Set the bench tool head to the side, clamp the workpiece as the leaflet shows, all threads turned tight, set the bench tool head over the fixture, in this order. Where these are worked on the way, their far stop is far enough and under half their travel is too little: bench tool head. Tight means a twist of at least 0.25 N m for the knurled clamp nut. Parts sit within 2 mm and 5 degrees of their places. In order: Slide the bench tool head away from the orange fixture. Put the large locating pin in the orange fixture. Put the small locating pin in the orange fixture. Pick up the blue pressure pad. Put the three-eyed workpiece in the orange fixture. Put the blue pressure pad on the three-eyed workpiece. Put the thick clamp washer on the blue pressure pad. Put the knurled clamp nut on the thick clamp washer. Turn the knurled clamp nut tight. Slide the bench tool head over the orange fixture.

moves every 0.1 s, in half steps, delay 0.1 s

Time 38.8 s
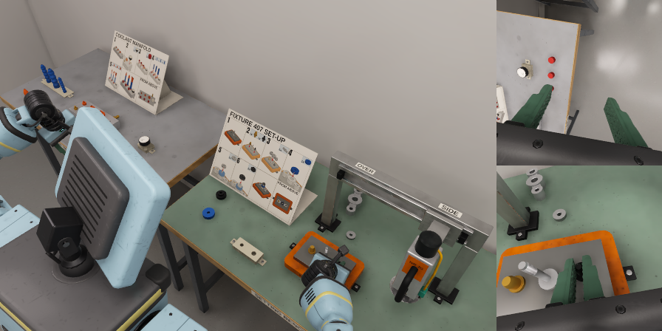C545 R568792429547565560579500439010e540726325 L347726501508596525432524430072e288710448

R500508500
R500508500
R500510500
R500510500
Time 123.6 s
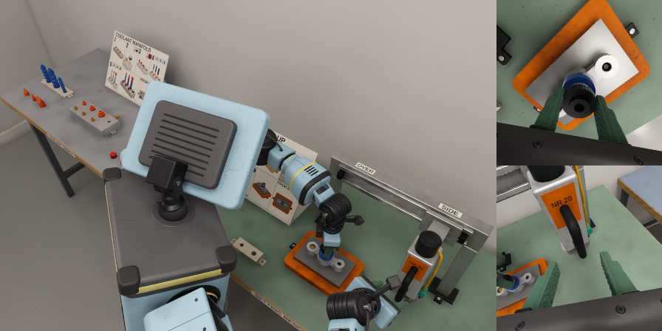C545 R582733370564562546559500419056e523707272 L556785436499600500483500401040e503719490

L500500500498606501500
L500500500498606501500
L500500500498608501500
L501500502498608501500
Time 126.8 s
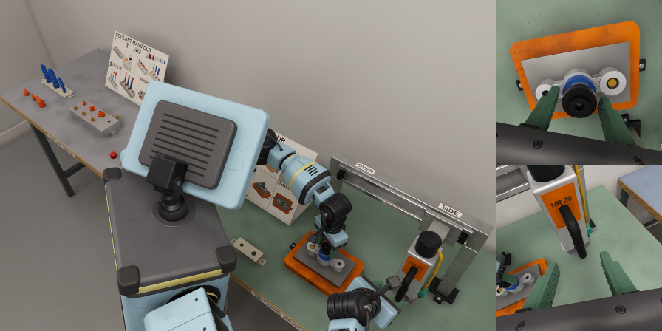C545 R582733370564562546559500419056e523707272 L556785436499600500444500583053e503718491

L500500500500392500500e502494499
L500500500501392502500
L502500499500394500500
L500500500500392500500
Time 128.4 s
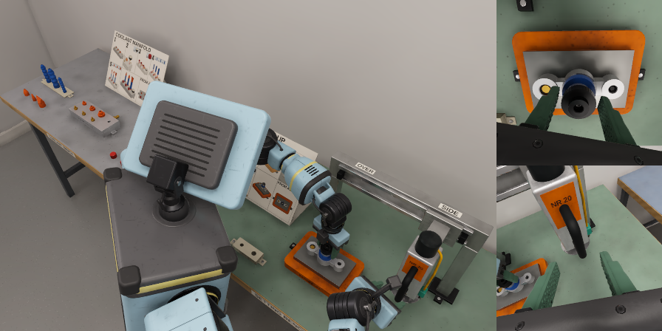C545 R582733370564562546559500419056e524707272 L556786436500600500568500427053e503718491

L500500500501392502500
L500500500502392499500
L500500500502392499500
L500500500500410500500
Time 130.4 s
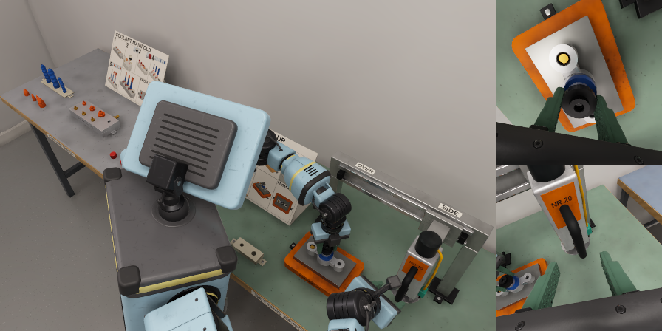C545 R582733370564562546559500419056e524707272 L556786436499600500599501512040e503719491

L502500499497610499500
L502500499497610499500
L502500499499608498500
L502500499499606498500
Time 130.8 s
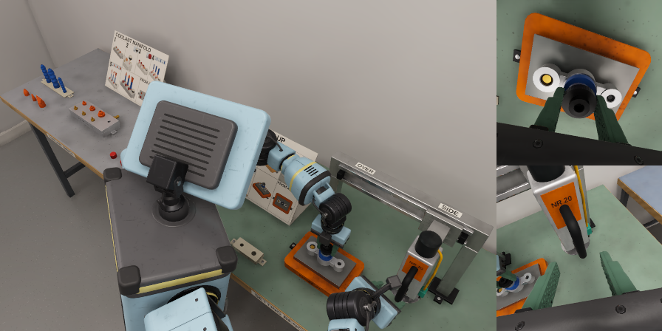C545 R582733370564562546559500419056e524707272 L556786436499600500576501435040e503719491

L502500499497608499500e500492500
L502500499497608499500
L502500499497608499500
L502500499497608499500
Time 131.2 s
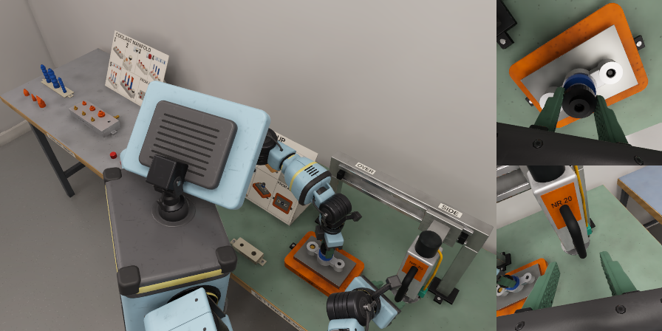C545 R582733370564562546559500419056e523707272 L556786436499600501504501400040e503718490

L502500499497606499500
L502500499497606499500
L502500499497608499500
L502500499496608502500
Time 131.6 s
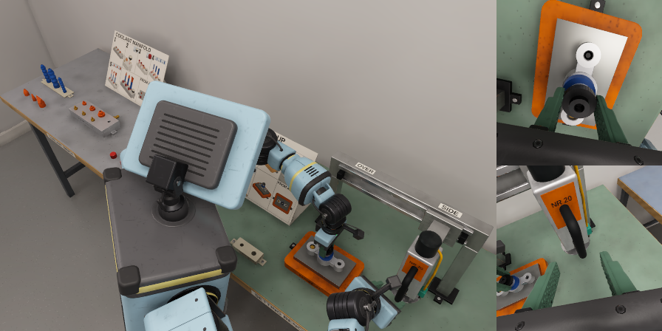C545 R582733370564562546559500419056e524707272 L556786436500600501429501429040e503718490

L502500499496608502500
L500500500498608501500
L500500500498608501500
L502500499498606501500
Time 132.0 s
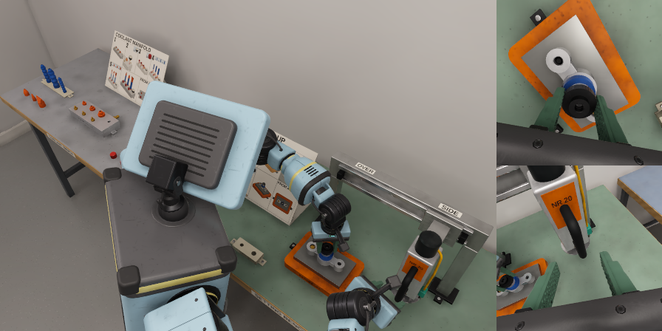C545 R582733370564562546559500419056e524707272 L556786436500600501400500504040e503718490

L503500501498606501500
L503500501498608501500
L500500500500588500500
L500500500502458499504
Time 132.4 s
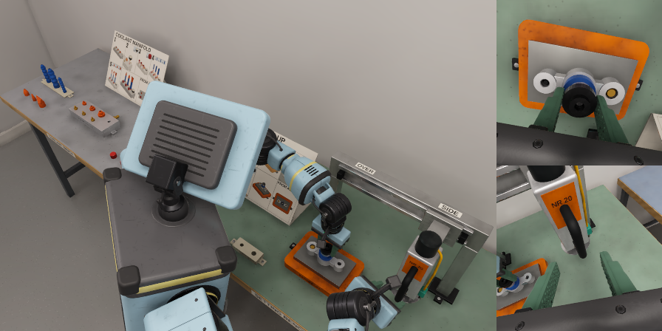C545 R582733370564562546559500419056e524707272 L556786436499600500433500575042e503719490

hold
hold
hold
hold
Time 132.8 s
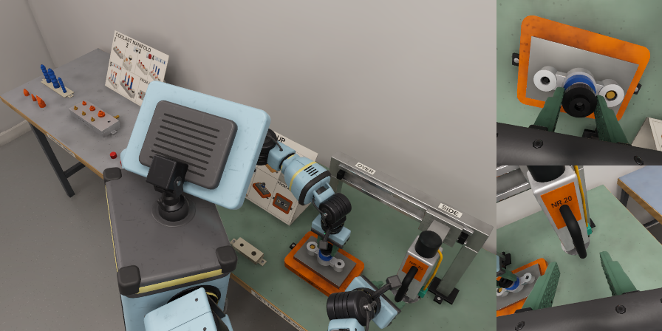C545 R582733370564562546559500419056e524707272 L556786436500600500421500561041e503719491

R500500500500500500504 L499500498500500500519
hold
hold
hold
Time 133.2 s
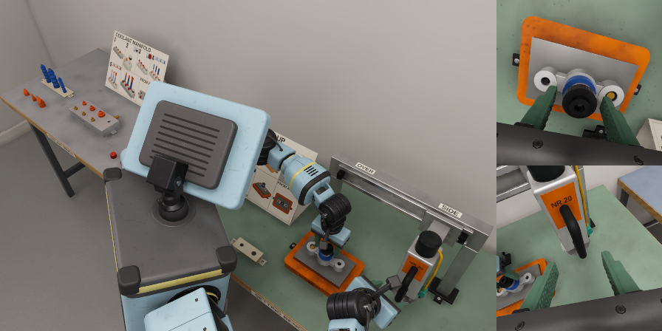C545 R582733370564562546559500419060e524707272 L556786436500600500421500561060e503719491

L501482502
L499448503
L489432505498490501500
L477440511494472501500
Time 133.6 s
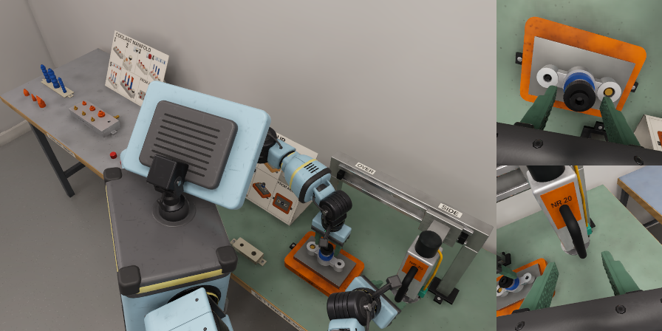C545 R582733371564562546559500419060e524707272 L556780436500600500421500561060e503716491

R508510507 L467454518490456503500
R525526519 L460460524487448504500
R536536525 L456466524486446503500
R539538526 L456466524486446503500
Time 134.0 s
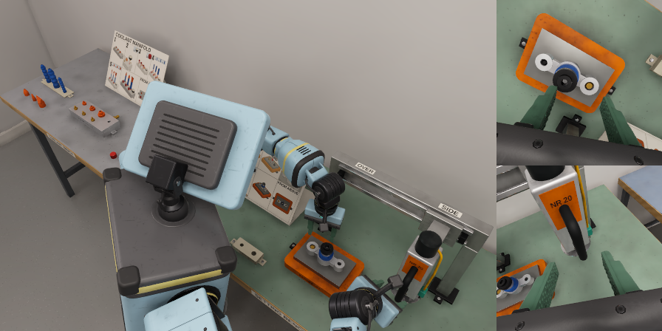C545 R585736372564562546559500419060e526707274 L549769440500600493406502535060e498711501

R537538526 L457464525488446503500e456482552
R537536526 L459464525488446503500
R534534524 L460466528487446502500
R530532521 L464470531487444500500
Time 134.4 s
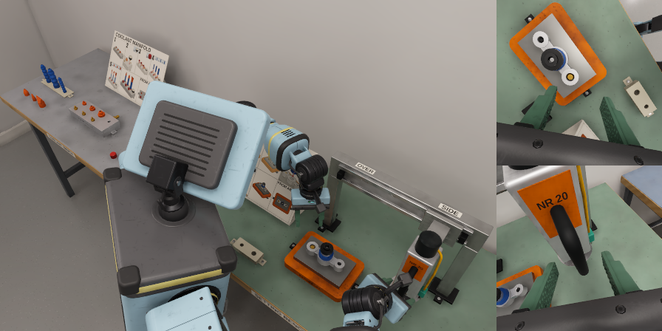C545 R594744378564562546559500419060e532709281 L540761445503599484400502494060e488708513

R521522516 L467468534488444497500
L468470535488446494500
L469472537490446494500
L473472540489446492500
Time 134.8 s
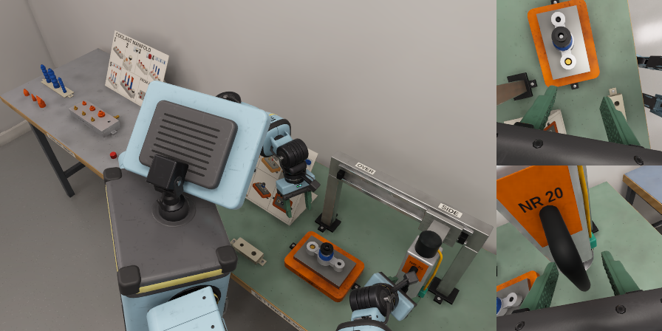C545 R598749382564562546559500419060e536710284 L532754453514596478412502453060e475706524

R500500500 L474470544489446492500e433486535
L474472544491446491500
L473472544492444493500
L474472546489444492500
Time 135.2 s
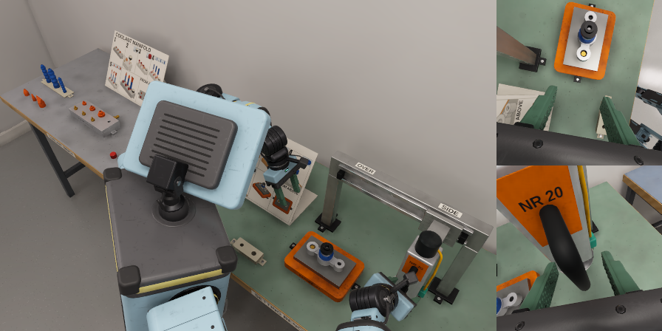C545 R598749382564562546559500419060e536710284 L526748462530593480439502421060e460704532

L481478534492458493500
L490490516496482497500
hold
L502502499501500502500
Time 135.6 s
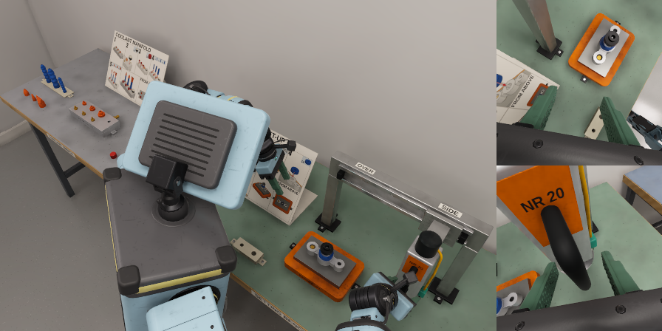C545 R598748382564562546559500419060e536710284 L521743469540590485465500406060e450704535

hold
hold
hold
hold
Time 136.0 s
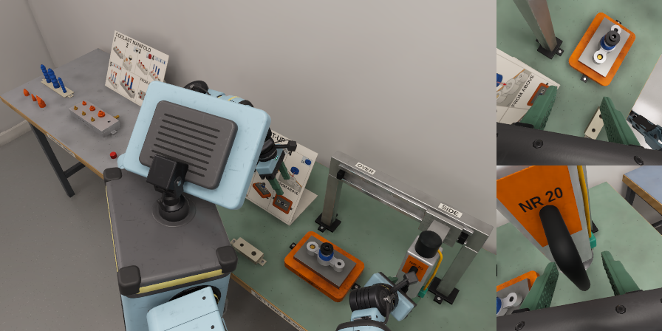C545 R598749382564562546559500419060e536710284 L522743469540591485466500406060e450704535

R500498500
hold
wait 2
R500500500500500500460
R500500500500500500460
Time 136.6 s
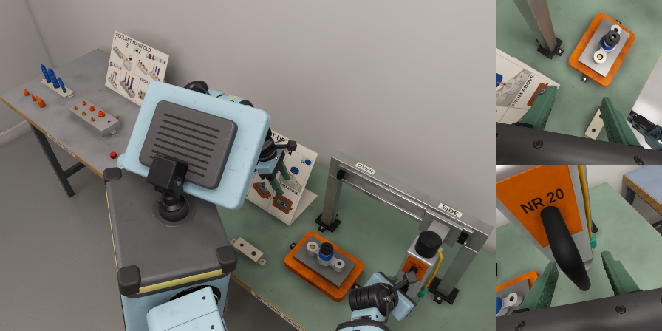C545 R598748382564562546559500419060e536710284 L522743469539591485466500406060e450704535

R500500500500500500460
R500500500500500500462
hold
hold
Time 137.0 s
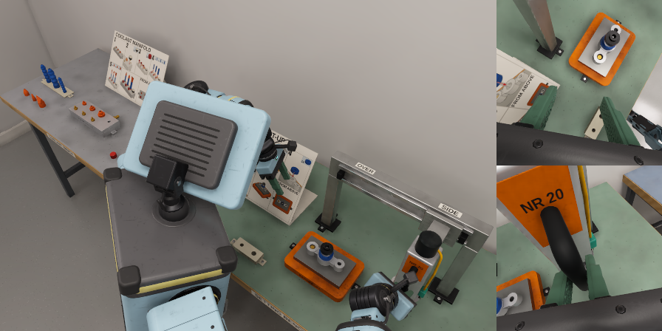C545 R598748382564562546559500419018e536710284 L522743469539591485465500406060e450704535

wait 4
R489502510
R468502526
R443502548
R423502566e527496538 L497500504
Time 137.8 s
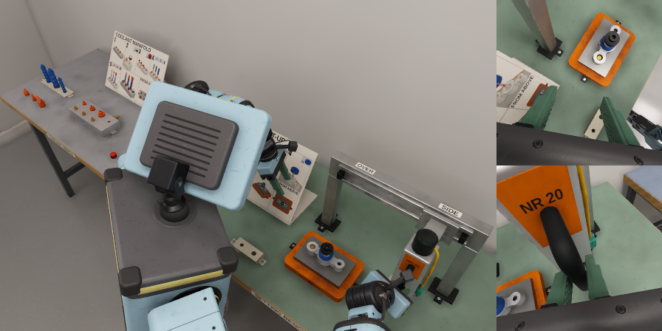C545 R595748384564562546558500419018e537710285 L522743469539591485465500406060e450704535

R415502572e533494549
R415502572e537496558
R419502571
R419500571
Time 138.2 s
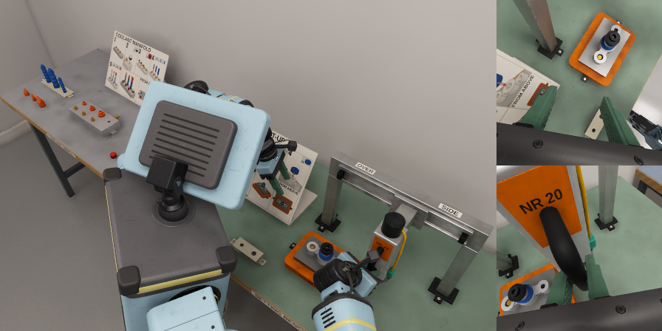C545 R578748398565562545557500418018e543710295 L522743469539591485466500406060e450704535

R417500571500496500500
R418500573
R420500570
R427500564
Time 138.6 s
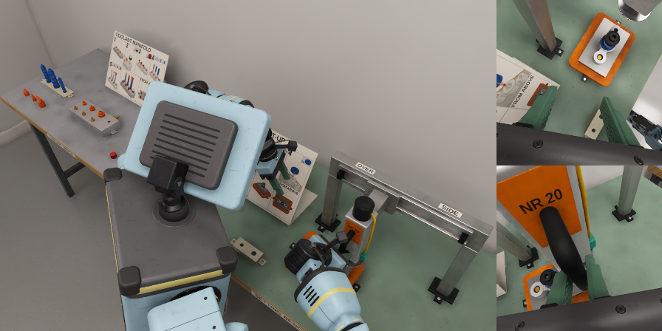C545 R562749412564562545557500418018e551710312 L522743469539591485465500406060e450704535

R439500554
R456500542
R470500530
R478500524
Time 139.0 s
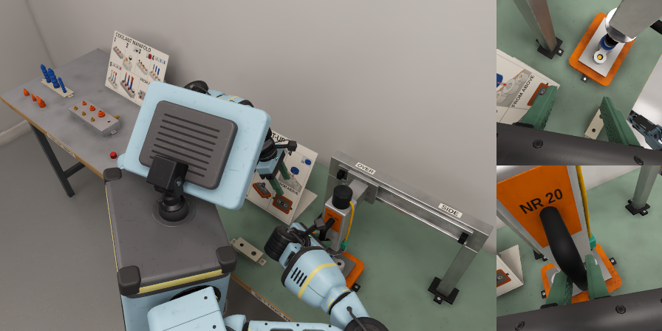C545 R550749421564562545558500418018e554710329 L522743469539591485466500406060e450704535

R485500519e500492522
hold
hold
hold
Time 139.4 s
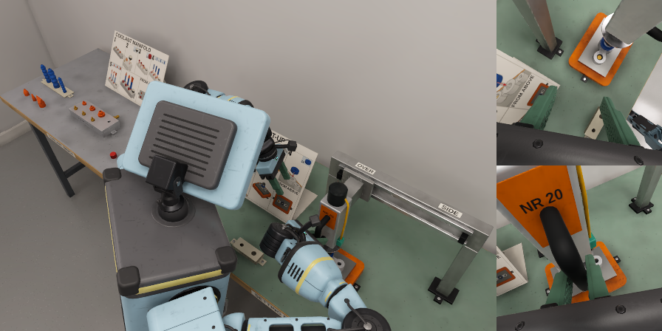C545 R548749423564562546558500418018e554709334 L522743469539591485465500406060e450703535

hold
R499500503500498500540
R498500501500500500540
R500500500500500500540
R500500500500500500532
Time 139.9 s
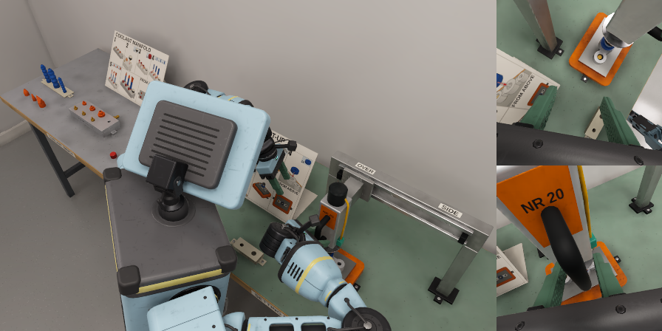C545 R548749424564562546558500418045e554709334 L522743469539591485466500406060e450704535

hold
hold
hold
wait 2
B496499500
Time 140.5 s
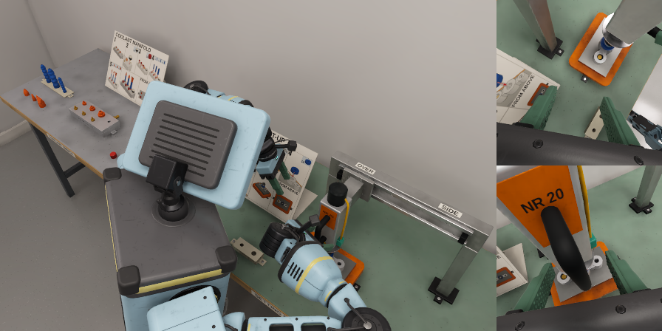C545 R548749423564562546558500418070e554709334 L522743469539591485465500406060e450703535

B485496500
B470492500
B457488500
B450486500
